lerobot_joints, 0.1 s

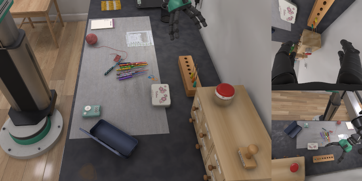R joints -88 240 248 -37 -70 -25, 230 1047 259, 58 33 -75, -49 87 0, 126, tips 18 -74 147, 18 74 147, -18 74 147, -18 -74 147. Torso joints 862. Camera 1056 800 801, -68 2 -73, 5 100 -3
{"j1.pos": -87.8, "j2.pos": 239.8, "j3.pos": 247.8, "j4.pos": -37.4, "j5.pos": -69.7, "j6.pos": -24.5, "grip.pos": 100, "thumb_x.pos": 18.4, "thumb_y.pos": -73.8, "thumb_z.pos": 146.7, "index_x.pos": 18.4, "index_y.pos": 73.7, "index_z.pos": 146.7, "middle_x.pos": -18.4, "middle_y.pos": 73.7, "middle_z.pos": 146.7, "ring_x.pos": -18.4, "ring_y.pos": -73.7, "ring_z.pos": 146.7, "t1.pos": 862.1}

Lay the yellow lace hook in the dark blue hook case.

{"j1.pos": -87.8, "j2.pos": 239.7, "j3.pos": 247.7, "j4.pos": -37.5, "j5.pos": -69.6, "j6.pos": -24.5, "grip.pos": 100, "thumb_x.pos": 18.4, "thumb_y.pos": -73.8, "thumb_z.pos": 146.7, "index_x.pos": 18.4, "index_y.pos": 73.6, "index_z.pos": 146.7, "middle_x.pos": -18.4, "middle_y.pos": 73.6, "middle_z.pos": 146.7, "ring_x.pos": -18.4, "ring_y.pos": -73.6, "ring_z.pos": 146.7, "t1.pos": 853.9}
